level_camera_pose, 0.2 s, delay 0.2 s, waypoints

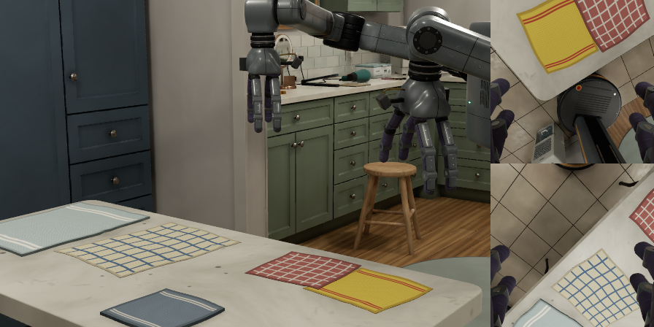R 41 242 1796, 0 100 0, 9 0 -100, 151, tips 22 -87 176, 22 87 176, -22 87 176, -22 -87 176. L 323 283 1390, -2 99 16, -30 -16 94, 151, tips 22 88 176, 22 -88 176, -22 -88 176, -22 88 176. Camera 1256, 0 19 98, 100 1 0
R510560699500600500509500400151t500500500i500500500m500500500r500500500 L581571598498599516470484594151t500500500i500500500m500500500r500500500

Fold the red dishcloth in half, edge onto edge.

L576575598497598522463479591151
